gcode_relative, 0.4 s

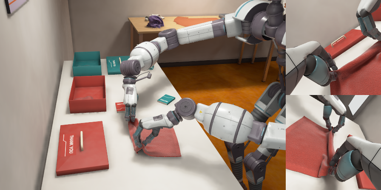R 815 -63 57, -1 -1 -100, 41 91 -1, 0, tips 24 50 152, 29 71 154, 6 67 153. L 828 145 55, 32 -6 -95, -93 18 -32, 1, tips 20 -51 151, 30 -72 154, 6 -72 154. Base. Camera 1150 1022 789, -30 -83 -47, -94 33 2

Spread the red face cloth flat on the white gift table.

T1 G91 G1 X-3.7 Y0.0 Z-14.6 A0.0 B0.1 C1.3 S0.0
T2 G91 G1 X-6.5 Y1.4 Z-13.2 A-0.4 B-1.2 C0.0 S0.0
